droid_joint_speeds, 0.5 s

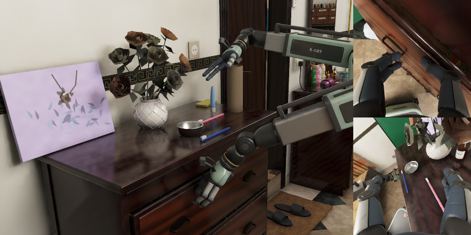R joints 47 98 70 62 -93 33, 537 -383 1151, 66 58 -48, 45 -81 -38, 126, tips 0 -75 146, 12 74 147, -12 74 147. L joints -19 67 126 -2 -28 107, 672 -39 793, 60 -19 -77, -11 -98 16, 38, tips 0 25 144, 12 -30 147, -12 -30 147. Torso joints 686. Camera 793 1023 1360, -6 -96 -27, -100 7 -5

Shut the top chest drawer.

[-0.06, 0.05, -0.004, -0.16, -0.02, 0.00, 0.15, 0.000, 0.024, 0.000, 0.000, -0.024, 0.000, 0.000, -0.024, 0.000, 0.02, -0.01, -0.027, 0.03, 0.01, -0.05, 0.42, 0.000, 0.016, -0.002, 0.000, 0.000, 0.000, 0.000, 0.000, 0.000, 0.000]
